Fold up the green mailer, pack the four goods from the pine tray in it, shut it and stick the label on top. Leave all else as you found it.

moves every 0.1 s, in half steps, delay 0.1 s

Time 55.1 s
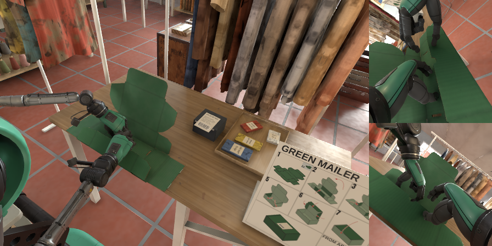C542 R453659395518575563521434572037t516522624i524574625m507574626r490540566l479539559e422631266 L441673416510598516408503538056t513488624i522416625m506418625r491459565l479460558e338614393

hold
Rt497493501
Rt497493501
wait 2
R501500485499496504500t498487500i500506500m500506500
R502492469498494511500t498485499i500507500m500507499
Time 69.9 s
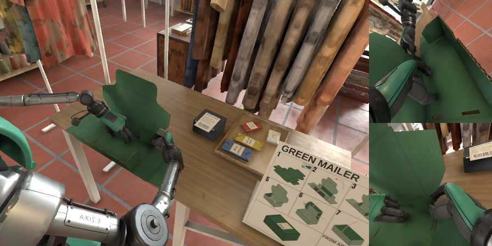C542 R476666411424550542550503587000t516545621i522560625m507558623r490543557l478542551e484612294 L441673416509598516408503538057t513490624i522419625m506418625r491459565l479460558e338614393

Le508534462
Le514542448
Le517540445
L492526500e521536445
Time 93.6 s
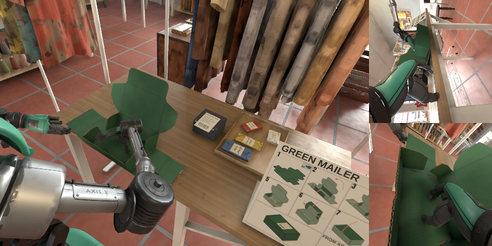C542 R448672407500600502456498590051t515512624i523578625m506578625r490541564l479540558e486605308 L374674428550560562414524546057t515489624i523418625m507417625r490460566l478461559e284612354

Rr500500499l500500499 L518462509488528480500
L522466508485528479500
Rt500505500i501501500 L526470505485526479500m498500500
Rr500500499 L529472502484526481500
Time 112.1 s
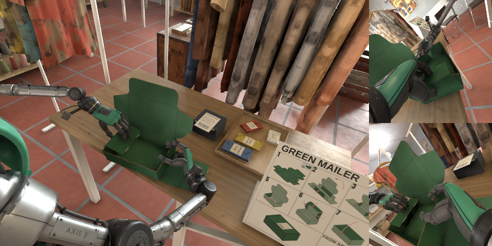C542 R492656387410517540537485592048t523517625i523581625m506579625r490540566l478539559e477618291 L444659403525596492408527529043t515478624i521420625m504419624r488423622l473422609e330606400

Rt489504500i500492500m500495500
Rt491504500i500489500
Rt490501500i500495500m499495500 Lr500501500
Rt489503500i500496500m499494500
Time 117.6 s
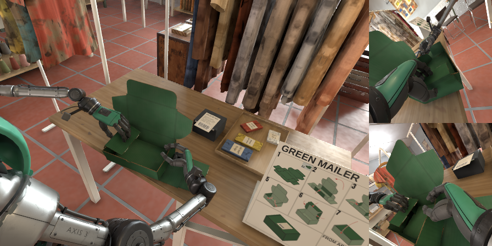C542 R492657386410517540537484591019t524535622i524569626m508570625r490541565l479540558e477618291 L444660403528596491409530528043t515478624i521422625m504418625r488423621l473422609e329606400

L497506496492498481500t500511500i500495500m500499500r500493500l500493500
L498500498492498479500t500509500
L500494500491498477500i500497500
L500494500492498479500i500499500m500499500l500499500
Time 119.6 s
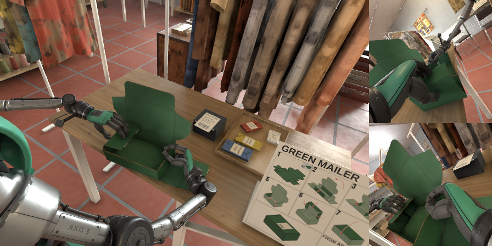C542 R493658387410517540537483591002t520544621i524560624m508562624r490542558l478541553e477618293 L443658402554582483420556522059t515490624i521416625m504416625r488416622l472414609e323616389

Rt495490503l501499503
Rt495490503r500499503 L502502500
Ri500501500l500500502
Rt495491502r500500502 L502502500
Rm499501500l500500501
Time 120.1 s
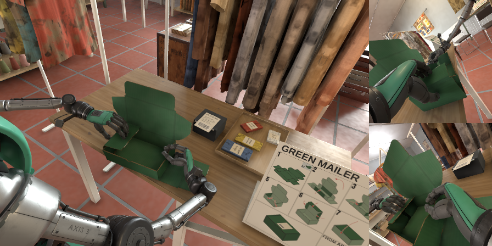C542 R493658387410517540537483591005t520541622i524561625m508562625r490540563l479540557e477618293 L443658402554582483420557522059t515490625i521416625m504416626r488416622l472414609e323616389

Lm500501499
hold
Rr500500501l500500501
R497518496491500504500t495488503i500503501m499504501
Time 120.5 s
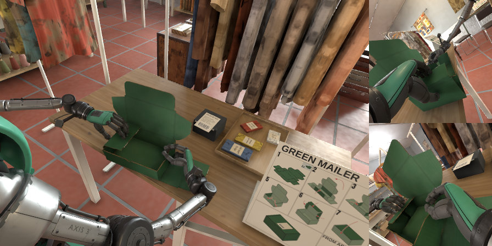C542 R493658387410517540537484591005t520541622i524562625m508562625r490541564l479539558e477618293 L443658402554583483420556522059t515490625i521416625m504417625r488416622l472414609e323616389

R497518495483500508500t495475504i501515502m500516502e507494486
R496516493479500508500t495463503i500528501m501528502r500500501l501500501
R498514492475500509500t495462501i500529499m501529501
R498514492475500509500t492464497m497525498
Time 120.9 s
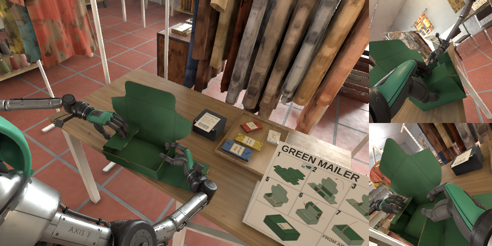C542 R492657387409518537537495593045t523521626i524583627m511580627r490541565l479539559e479617290 L443658402554583483420556522059t515490625i521416625m504417625r488416622l472414609e323616389

R500514492477500509500t490471495m494520497
R500516492481500508500t490479494m492516497 Lm500499500
R501516496485502507500t494491497m490513498 L504502501m500499501
R500518498t500505502m489511499
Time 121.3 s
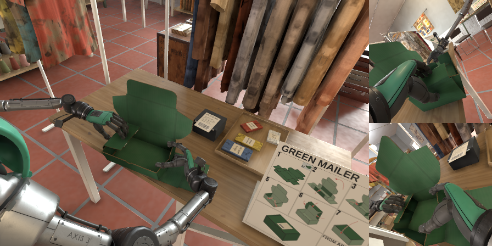C542 R492656385408518535537507593095t513487621i525596626m513597624r490541566l479539559e481615286 L443658402554582483420557522059t515490625i521416625m504417625r488416622l472414609e323616389

R500518498489500504500t503510503m487509499 Lt501500499
R499516496489500504500t503510503m486508499 Li500501500r500502500l500501500
R499516496m486507499 Lt500495499i500503500m500502499r500506500l500506500
R501518496489500506500m486506500 Lt500493500i500504500l500505500
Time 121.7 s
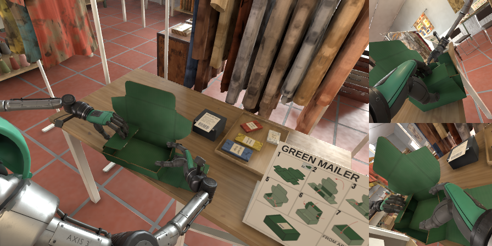C542 R492656384408518535537508593087t514496624i524596626m511599624r490541566l479539559e481614284 L443658402554582483420557522059t515490624i521417625m504416626r488417622l472415609e323616389

R501518496m486505500 Li500504500m500504499l500504500
R499518496487500507500m485504500 Lt500496500m500503500r500503500l500503500
R499518496m486502500 Lt500498500i500501500
R499520494487500505500m486501500 Lm500500501
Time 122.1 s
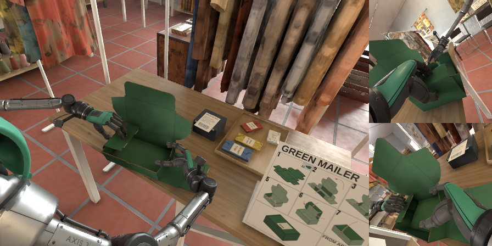C542 R491655383408517535537510592086t515497625i524596626m509600625r490541566l479539559e482614282 L443658402554583483420556522054t515488624i521420625m504418625r488422622l472421609e323616389

R498520492m486500499 Lt500499500
R498520492487500507500m485499499
R498520492487500507500m485498500 Lt499499500i500499500
R496520491m486496500
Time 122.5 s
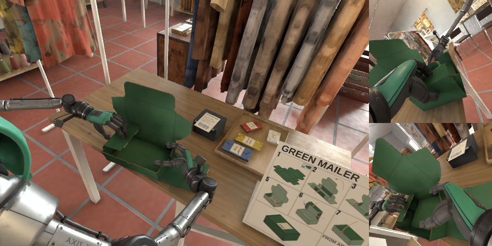C542 R491655383408518535537512592087t515497625i524596626m507602624r490541566l479539559e482614281 L443658402554582483420557522055t516489624i521420625m504418626r488423622l472422609e323616389

R496520489487500507500m486495500 Lt499500500
R498520488485500507500m487493500
R498522488m487492501
R496522489485500507500m488491501
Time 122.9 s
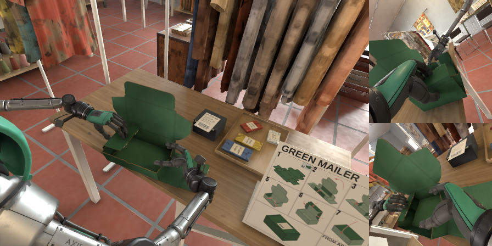C542 R491654382408518534537513592087t515497625i524596626m506602624r490541566l479539559e482613279 L443658402554582483420556521056t515489624i521419625m504418626r488423622l472422609e323616389

R495520487m488491501
Rm489493500
hold
Rm490498499 Lt500499500
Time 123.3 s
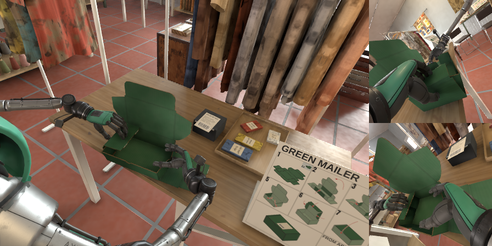C542 R490654381408518534537515592083t515497625i524596626m504594626r490541566l479539559e482613278 L443658402554583483420556522056t515489624i521419625m504418626r488423622l472422609e323616389

Rm491499499
hold
R499524494493500504500t500502500i500499500m499499500
R499526494500500500500t500508501i499496500m501495500l500500499
R499526496506500499500t501520501i499490501m500489500r500500497l500500497
R500520498510500498500t502531499i499485501m498484499
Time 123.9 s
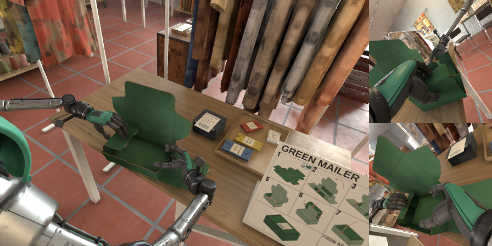C542 R490655380408518534537512592079t515500625i524595626m508593625r490541566l479539559e482613278 L443658402554583483420556522056t515490624i521419625m504418626r488423622l472422609e323616389

R500518498512500498500t500495499i500501500m498505501r500500501l500500501
R500516500514498497500m498513501r500500502l500500502
R500512502512498498500t498491499i501502499m498502501r500500503l500500502
R503510504t497499499i500493499
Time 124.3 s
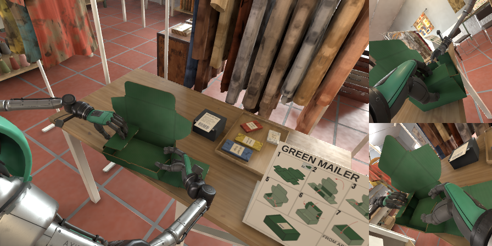C542 R490658380408518536536501593064t518509625i523590626m509587626r490541565l479539559e479616281 L443658402554583483420556522056t515490624i521419625m504418626r488423622l472422609e323616389

R501510506500500500500t497503499
Rt496503500i500496500
R501510504500500500500t497513499i500496500m498495499r500500499l500500499
R503510505502500500500t497525497i499490500m498490498r500500497l500500497
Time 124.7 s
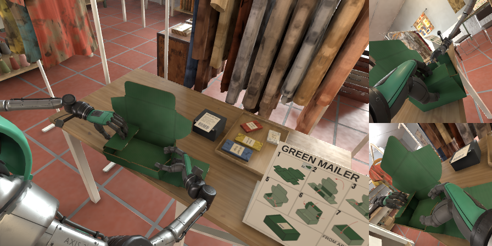C542 R491658381408518536536498593059t519509624i523583625m508582626r490540566l478539559e479617282 L443658402554583483420556522056t515490624i521419625m504418626r488423622l472422609e323616389

Ri499490499l501500497
R501508504t496507499i500495500m499498500r500500497
R501508506500500500500t496494501i501502500m499504501r500500497l501501498
Rt497489502i501505501m499507501r500500497l501501498
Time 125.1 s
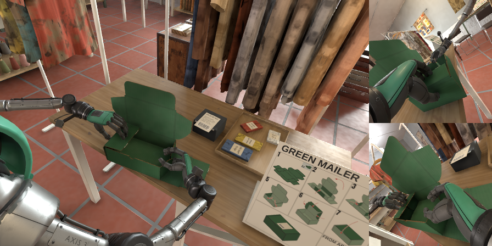C542 R491658381408518536536496593027t519531622i523574625m507572624r490540564l479539557e478617284 L444658402554583483420556522056t515490624i521419625m504418626r488423622l472422609e323616389

R501508504500500500500t497490501i500505500m499508501r500500497l500500498
Rt496491501i500504500m499508501l500500498
Rt496493500r500501499l500500499
Rt496494500i500502500m499507501r500501500l500500501
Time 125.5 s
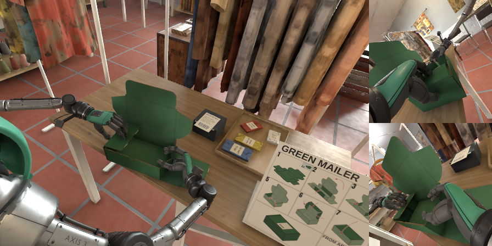C542 R491658382409518537536495593042t519520624i523579625m508574624r490540560l479540554e478617285 L443658402554583483420556522056t515490624i521419625m504418626r488423622l472422609e323616389

Rm499507501r500501502l500500502
Rt496496500l500500503
Ri500501500r500500503
Rm498506501l500499502
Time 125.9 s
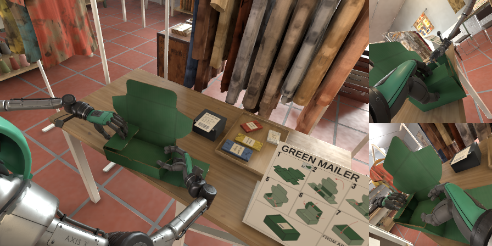C542 R491658382409518537536495593048t519515624i523581625m508576624r490541561l479540555e478617285 L443658402554583483420556522056t515490624i521419625m504418626r488423622l472422609e323616389

Rr500499502
L502504502501500504500t500492500i500503500m500502499
Rt496498500l501500501 L505508503505500513500
Rr500500501 L507510503506500521500t500492500i500504500m500504499r500502500l500501500
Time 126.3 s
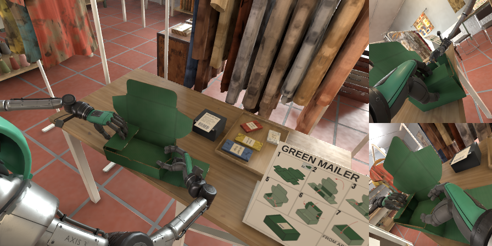C542 R491658382409518537536495593050t519514624i523582625m508576625r490541564l478539557e478617285 L443658402554583483420556522056t515489624i521419625m504418626r488423622l472422609e323616390

L507510503507500523500t500494500i500505500m500504500r500503500l500503500e514468536
Rm498506500 L505512503507502523500i500506500m500504500r500503500l500503500
L503512505507502523500t500495499i500505499m500504500r500503500l500503500
L505510505507500523500t500495499i500505499m500504500r500504500l500503500
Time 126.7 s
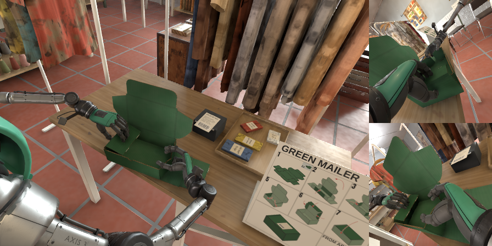C542 R491658382409518537536495593051t520513624i523582625m508577625r491540565l479539558e478617284 L444660402539591487412541525043t515482624i521424625m504422625r488426622l472424609e326610396

L503510505506500521500t500495499i500505499r500504500l500503500
L503510504506502519500m500503500r500501500l500503500
L503510504506504519500t499496500i500503500r500501500
L503508504506504519500m500502500r500501500l500502500
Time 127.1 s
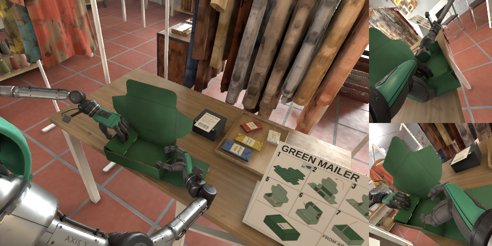C542 R491658382409518537536495593051t520513624i523582625m508578624r491540565l479539558e478617284 L443662403525596491407527527036t516478624i521429625m504426625r488429622l472428609e330606400

L501508504506502517500t500497500i500503500m500502500r500502500l500502500
L501508504505502513500t500497500i500503500m500502500l500503500
Lt500497500i500503500m500502500r500502500
Lt500497500m500502500r500501500l500502500
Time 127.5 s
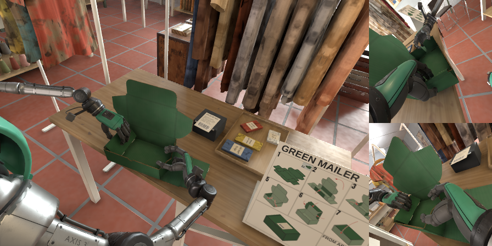C542 R491658382409518537536495593052t520513624i523582625m508578624r491540565l479539558e478617284 L443664403511599495406512530030t515475624i521431625m504429625r488431621l472431609e334603402

Lt500496500i500503500m500502500l500502500
Lt500495499m500503500r500501500
Lt500493499i500504500m500504500l501502500
Lt500494499l501502500
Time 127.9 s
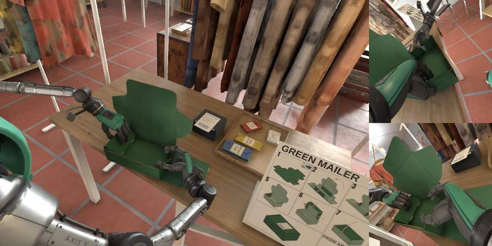C542 R491658382409518537536495593052t520513624i523582625m508578624r491540565l479539558e478617284 L443664403511599496405511531027t515473624i521433625m504431625r488432621l472433609e335603402

Lt500497500l500502500
Lt500499500i500501500
L502502502500500502500t499500500m500500499
L502504502504502507500i499500500
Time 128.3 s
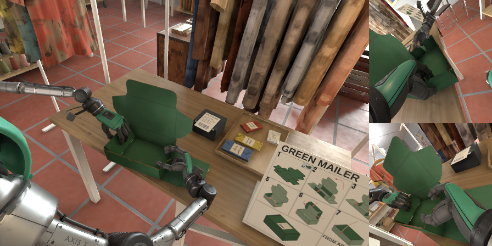C542 R491658382409518537536495593052t520513624i523582625m508578624r491540565l479539558e478617284 L443664403511599496405511531025t515473624i521434625m504433625r488432621l472435609e335603402

L498508502505504513500t500501500
L497512505506504517500
L497514505508504517500i501500500m500500501
L498516502507504513500i501500500l500499500
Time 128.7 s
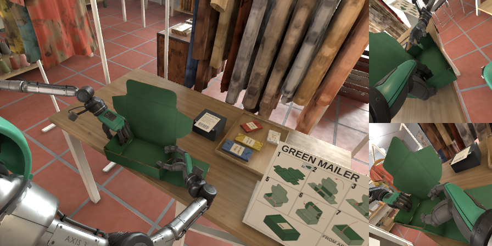C542 R491658382409518537536495593052t520513624i523582625m508578624r491540565l479539558e479617284 L442665403502600499406502533026t515474624i520433625m504432624r488432621l472436609e338602403

L498518502504502509500l500497500
L499520504502502508500i499500500r500499500l500495500
L500522502i499500500l501495500
L502516502500500502500
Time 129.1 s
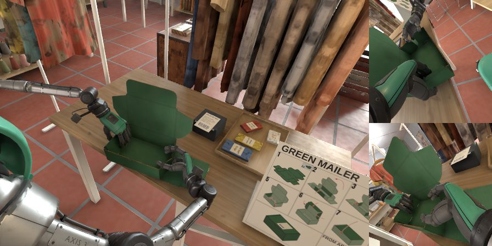C542 R491658382409518537536495593052t520513624i523582625m508578624r491540565l479539558e479617284 L441668404494600502407494535027t515474624i521432626m504432626r488432621l472433609e341602403

Ll500499500
Li501501499m500501499
Lt500499500r500501500l500501500
Lt500496500i501500500m500501500r500505500l500505500
L500502502i500499500m500500501
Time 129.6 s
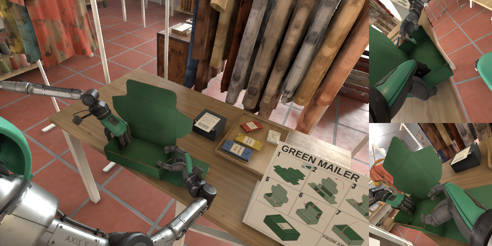C542 R491658382409518537536495593052t520513624i523582625m508578624r491540565l479539558e478617284 L441670403494600502407493535027t515474624i521431625m504431625r488432622l472430609e342602403

Lt500496500m500500501r499500500l500505500
Lt500496500m500500499r500499500l500505500
Li500499500m500500499l500505500
L501502504t500497500l500505500
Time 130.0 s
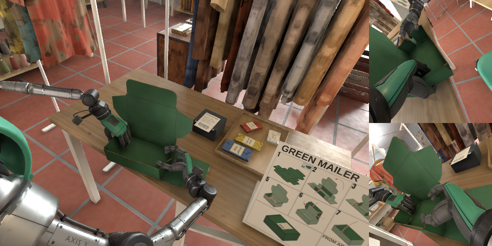C542 R491658382409518537536495593052t520513624i523582625m508578624r491540565l479539558e478617284 L441670403494600502407493535023t515468624i521431625m504431625r487432622l472437609e342602403

Lt500497500l501500500
Lt500497500i500499500
L500502502t500497500
Lt500493498i500503500m500502500r500502499l500496500
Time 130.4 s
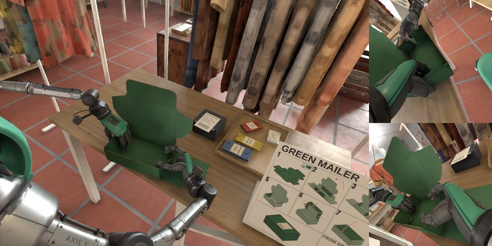C542 R491658382409518537536495593052t520513624i523582625m508578624r491540565l479539558e479617284 L441670404493600502407493535021t515466624i521430625m504431625r488432622l473437610e342602403

Lt502480492i499511498m500506498r500504499
Lt504469485i499517495m500510497r500505498
Lt504470484i499515495m500509497r500505499
Lt503475487i500514495m500508497l500503499
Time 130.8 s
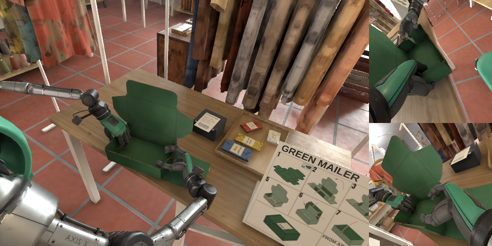C542 R491658382409518537536495593051t520514624i523582625m508579625r491540565l479539558e479617285 L440671404493600502407493535005t516456621i521436624m504436624r488436621l473433610e342602403

Lt503477488r500503499
Li500514495m501508497r500504499
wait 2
Lt503476488
L506498499500500498500
L506498499499500494500
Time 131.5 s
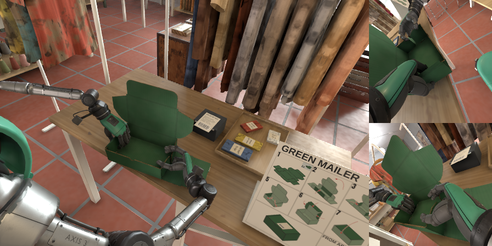C542 R491658382409518537536495593051t520514624i523582625m508579625r491540565l479539558e479617285 L441671404493600502407493535004t516456621i521437624m505437624r487437621l473436609e342602403

L504496499496500493500
L504496499496500491500
L504498499496500491500m500508497r501504499
L504496499496500489500
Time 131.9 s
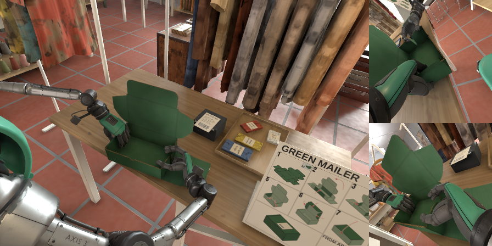C542 R492658382409518537536495593051t520514624i523582625m508579625r491540565l479539558e479617285 L441671404498600501406498535004t516456622i521437624m505437624r487437621l473436609e340603402

L504496499496500489500
L504498499496500489500t503477488i499514495r500505498
L504498499496500489500
L504496499496500489500
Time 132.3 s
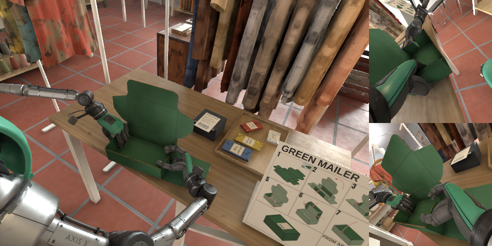C542 R492658382409518537536495593051t520514624i523582625m508579625r491540565l479539558e479617285 L440671404505600498407505535004t516455621i521437624m504437624r488437621l473436609e337604402

L504496499496498489500e487502498
L504496499496498489500
L504496499496500489500t503478489
L504498499495500487500
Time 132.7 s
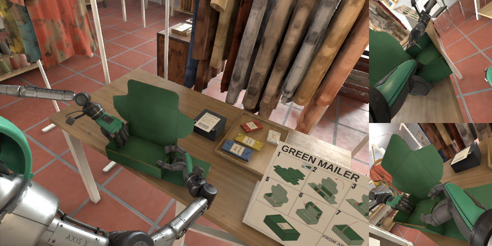C542 R492658382409518537536495593051t520514624i523582625m508579625r491540565l479539558e479617285 L440670404512599495407513535003t516455621i521437624m504437624r488436621l473435609e334605401

L504498499495498487500
L504496501496498489500
L502494502496498489500
L502494502496498491500
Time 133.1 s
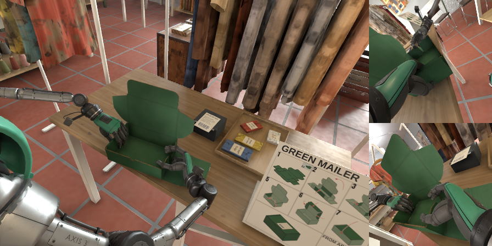C542 R492658382409518537536495593051t520514624i523582625m508579625r491540565l479539558e479617285 L440670404519598492409521535003t516456622i521437624m504437624r488437621l473434609e332607399

L502496502498498492500
hold
hold
L504498501500496502500
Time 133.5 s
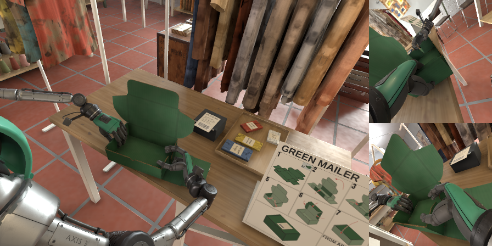C542 R492658382409518537536495593051t520514624i523582625m508579625r491540565l479539558e479617285 L441670404522597492409524535004t516456622i521438624m504438624r488437621l473434609e331608399

L506500501504496511500
L506502501505498515500t502478489r501505498
L506504499505498515500
L506504499508498517500
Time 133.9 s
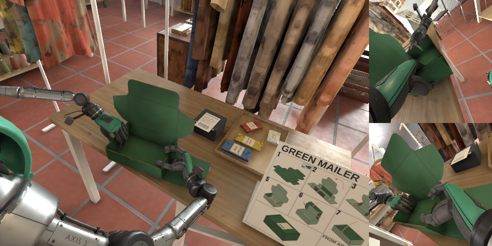C542 R491658382409518536536495593051t520514624i523582625m508580625r491540565l479539558e479617285 L441670404514599494408515535004t516456622i521438624m504438624r488437621l473435609e334606401

R498510500 L506504499508498517500
L506504499506498517500
L505504497506500517500
L504504499504500511500
